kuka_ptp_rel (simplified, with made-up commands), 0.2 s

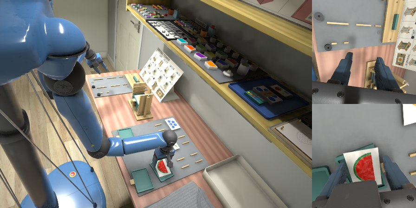R joints 19 8 91 4 -97 -98, 478 -332 41, 6 6 -100, 98 -18 5, 75. L joints 36 -6 132 19 -99 -132, 421 380 209, 53 0 -85, 82 -23 52, 46. Torso joints 741. Base. Camera -7 -742 954, 50 58 -64, 83 -53 17

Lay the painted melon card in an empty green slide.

R: PTP_REL {A1 -0.01, A2 -0.24, A3 -0.68, A4 -0.02, A5 0.93, A6 -0.06}
L: PTP_REL {A1 0.06, A2 0.00, A3 -0.02, A4 0.04, A5 0.00, A6 -0.04}
